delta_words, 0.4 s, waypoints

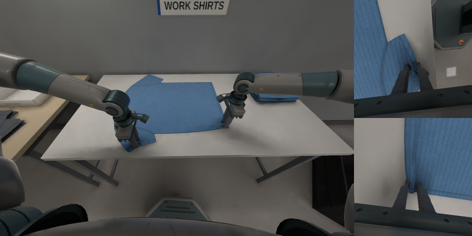R 268 522 413, 0 100 0, -2 0 100, 23. L -201 522 294, 0 100 0, 2 0 -100, 23. Base. Head 3 49. Camera 536, 0 75 66, 100 0 0

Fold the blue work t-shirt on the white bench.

R down 3 away 6 tipaway 0 close 10 L down 3 away 7 close 9 B500500500 E499500
